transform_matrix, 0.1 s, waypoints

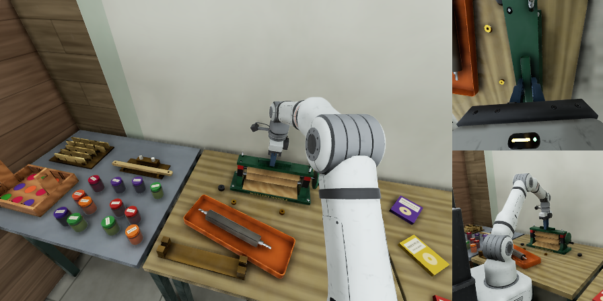R 642 294 165, 0 -1 -100, 98 21 0, 16. Camera 0 188 728, 69 34 -63, 44 -90 0
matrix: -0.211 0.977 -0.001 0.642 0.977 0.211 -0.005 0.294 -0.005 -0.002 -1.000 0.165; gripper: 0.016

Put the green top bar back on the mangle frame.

matrix: -0.212 0.977 -0.001 0.642 0.977 0.212 -0.003 0.294 -0.003 -0.002 -1.000 0.164; gripper: 0.041
